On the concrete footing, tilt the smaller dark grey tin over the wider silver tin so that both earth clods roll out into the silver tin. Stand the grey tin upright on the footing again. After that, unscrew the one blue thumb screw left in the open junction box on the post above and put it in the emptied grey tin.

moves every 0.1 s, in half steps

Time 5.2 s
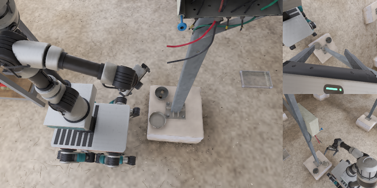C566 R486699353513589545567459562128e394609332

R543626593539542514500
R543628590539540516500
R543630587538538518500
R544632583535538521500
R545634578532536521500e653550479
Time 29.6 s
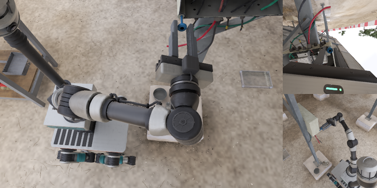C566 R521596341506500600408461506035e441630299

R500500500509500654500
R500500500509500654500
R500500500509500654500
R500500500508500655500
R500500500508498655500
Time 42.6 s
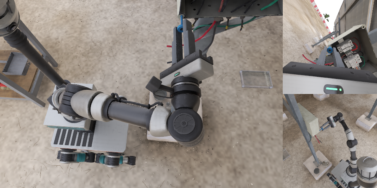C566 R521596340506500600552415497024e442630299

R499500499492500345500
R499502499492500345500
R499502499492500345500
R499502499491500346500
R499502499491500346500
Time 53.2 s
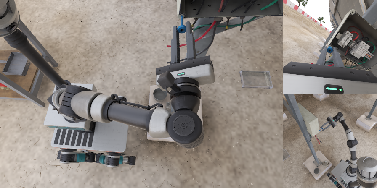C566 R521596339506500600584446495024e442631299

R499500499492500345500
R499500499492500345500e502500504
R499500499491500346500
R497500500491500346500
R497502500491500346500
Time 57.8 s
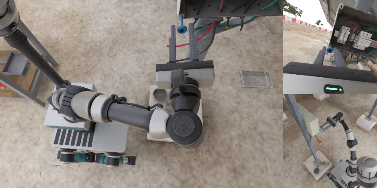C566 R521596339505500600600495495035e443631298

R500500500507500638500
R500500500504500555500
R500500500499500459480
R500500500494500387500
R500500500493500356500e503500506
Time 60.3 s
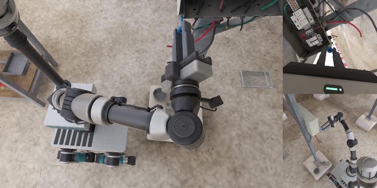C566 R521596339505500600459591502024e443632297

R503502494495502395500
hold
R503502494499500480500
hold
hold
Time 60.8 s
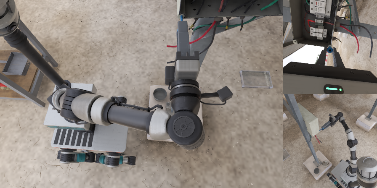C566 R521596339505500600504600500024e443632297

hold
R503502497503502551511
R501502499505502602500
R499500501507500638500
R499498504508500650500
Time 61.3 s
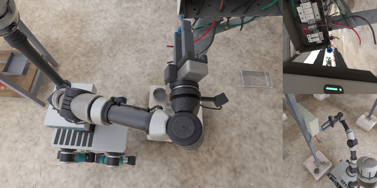C566 R521596338506500600461592502035e442631297

R500500503508500653500
R500500500508500655500
R500500500508500655500
R500500500508500655500
R500500500508500655500
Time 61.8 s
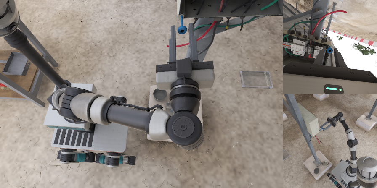C566 R521596339506500600400505506035e442631297

R500500500509500654500
R500500500509500654500
R500500500509500654500
R500500500508498655500
R500502500508498655500
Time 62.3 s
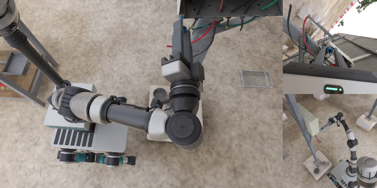C566 R521596339506500600452412503035e442630298

R500502500508498655500
R500500500507500654500
R500500500508500653500
R500500500508500653500
R500500500509500654500
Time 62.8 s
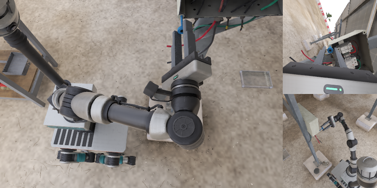C566 R521596339505500600558419497035e442631298

R500498500508500655500
R500500500508500655500
R500500500508500655500
R500500500508500655500
R500500500507500638500e502498510
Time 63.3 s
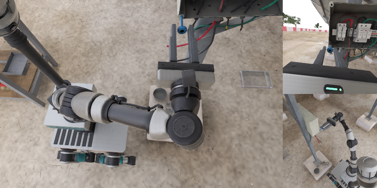C566 R521596339505500600598518495035e443631298

R500500500503500554500
R500500500498500458480
R500500500494500387500
R501500499494500357500
R500500500492500347500
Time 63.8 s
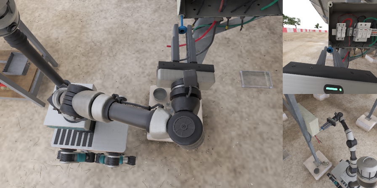C566 R521596339505500600600498495023e443631299

R499500499492500345500
R499500499492500345500
R499500499493500346500
R499500499492500347500
R497500500492500347500
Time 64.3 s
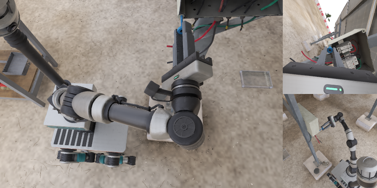C566 R522596339506500600542409497023e443631298

R497500500492500345500
R497502500492500345500
R497502500492500345500
R497502500491500346500
R497502500491500346500
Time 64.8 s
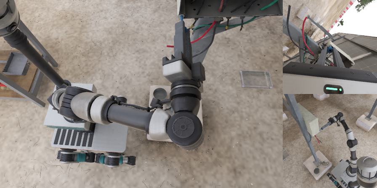C566 R521596338506499600436423503023e442631298

R497504500491500346500
R499504499491500346500
R499504499491500346500
R499504499491500346500
R500504497491500346500e502500504
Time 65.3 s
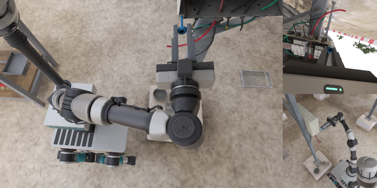C566 R521596338505499600403524505023e442631297

R500504497491500346500
R500504494491502346500
R500504494492502345500
R501504493492502353500
R501502493495500395500
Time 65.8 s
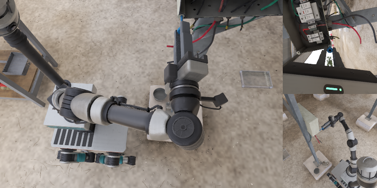C566 R521596338505500600479598501023e442631297

R501502493497500444500
hold
hold
hold
hold
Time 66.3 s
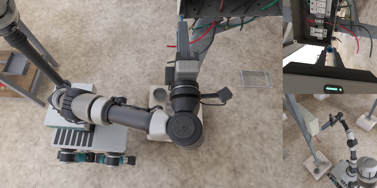C566 R521596338505500600504600500023e443631297

R501502496503502551512
R501502499505500602500
R500500503507500638500
R500500506508500650500
R499500501508500653500
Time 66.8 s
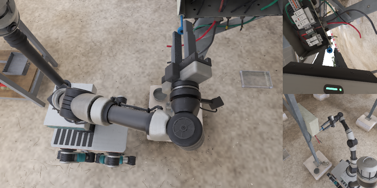C566 R521596338506500600442581503035e442631297

R499500501508500655500
R500500500508500655500
R500500500508500655500
R500500500508500655500
R500500500509500654500
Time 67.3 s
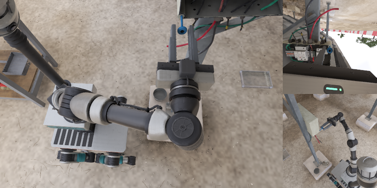C566 R521596338506500600402482506035e442631297

R500500500509500654500
R500500500509500654500
R500500500508498655500
R500500500508498655500
R501500501508498655500
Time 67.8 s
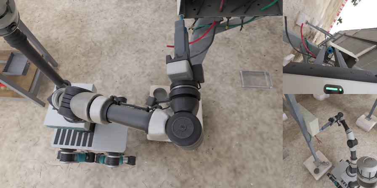C566 R521596338506500600473404502035e442631298

R500500500508500653500
R500500500508500653500
R500500500509500654500
R500500500508500655500
R500500500508500655500
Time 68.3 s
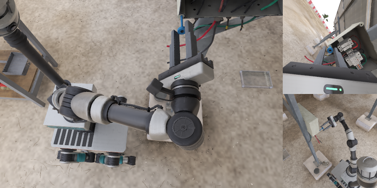C566 R521596338505500600575434496035e442631298

R500500500508500655500
R501500499508500655500
R500500500508500655500
R500500500507500638500
R500500500503500556500e502498507
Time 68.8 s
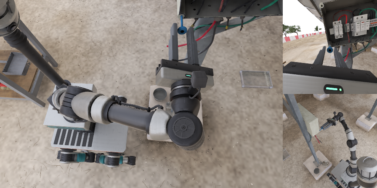C566 R521596338505500600592538495035e443631298

R500500500498500463479
R500500500495500395500
R500500500493500367500
R500500500493500359500
R500500500493500356500
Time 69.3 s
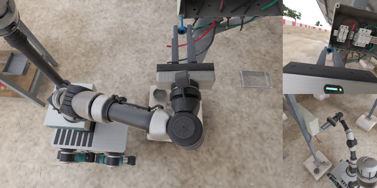C566 R521596338506500600598482495024e443631299

R499500499492500353500
R499500499492500353500
R497500500492500353500
R497500500493500356500
R497500500493500356500
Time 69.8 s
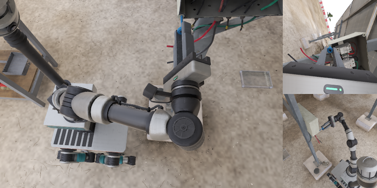C566 R521596338506500600532405498024e443631298

R497500500491500355500
R499502499491500355500
R497502497491498355500
R497502497491498355500
R498502496491500355500
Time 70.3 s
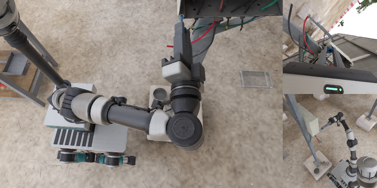C566 R521596338506500600434425504024e443631297

R498502496491500355500e503502503
R498502496491500363500
R499502499494500403500
R500500500497500446500
hold
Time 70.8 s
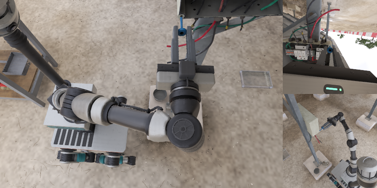C566 R521596337506500600400499506024e443631297

hold
hold
hold
R499504486
R497514470502500504500
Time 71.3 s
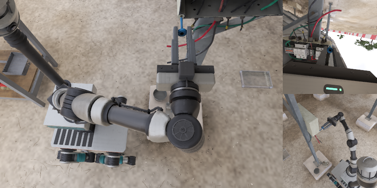C566 R521596336506500600400502506024e443632297

R496542453502500515500
R495576449501500528500
R495612455502500545500
R493638466502500558500e465486479
R492654479501498565500e465494474
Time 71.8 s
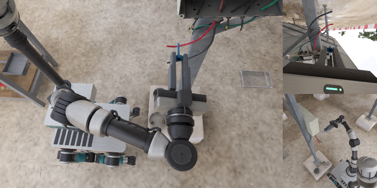C566 R520616327506499600404474506024e438630293

R490662491498498568500e473498473
R490664502497500570500
R491666510494500570500
R490666518492502571500
R491666522491504570500
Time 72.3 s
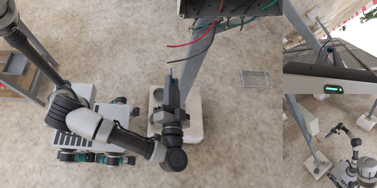C566 R518650328506504600428430507024e434630290

R490666529491506570500
R492666533489510569500
R492664539489512569500
R492662541489514569500
R493660547489516569500
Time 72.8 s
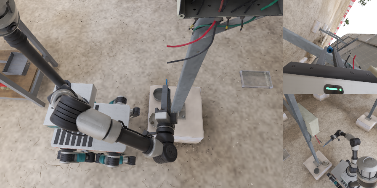C566 R517685336510513599472405515024e437631290

R494658551489520569500
R494658557489522569500
R495658560489524569500
R495654563491528567500
R495652565491530567500
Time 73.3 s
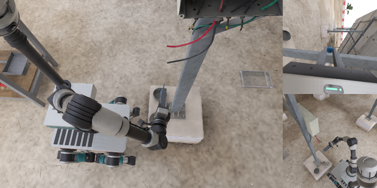C566 R516718348517525595524405521024e445635293

R495650568494532567500
R494650573494534567500
R495650574495536565500
R496648580493538564500
R497646581495540563500
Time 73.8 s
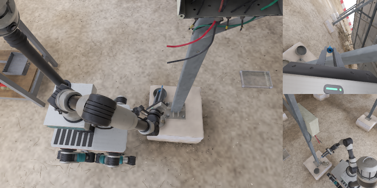C566 R515749364525538589569429511024e456643296

R497644581496540561500
R497644581497542560500
R499644582499544558500e566578540
R500644584499546555500
R500644584498546552500
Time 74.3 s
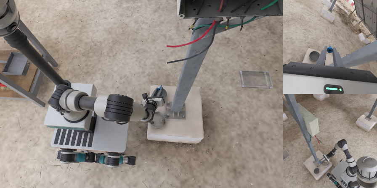C566 R515780382532551580592464486024e470659303

R501642582498546550500e560592568
R501644579498544547500e557598581
R502646575499544543500
R506650568499540537500
R509650559497534530500
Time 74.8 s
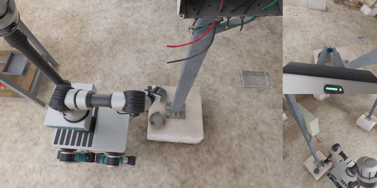C566 R516811398537562569590494457024e481681318

R510648549494528522500
R509640538494518513500
R507630525495512506500
R508614512e496606526
R503594506
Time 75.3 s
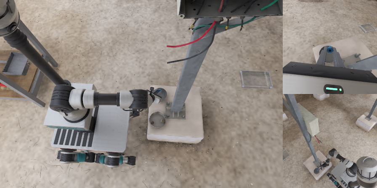C566 R518839405539567563585500448024e484706331

R503562500
hold
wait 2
R500500500
hold
R503512506
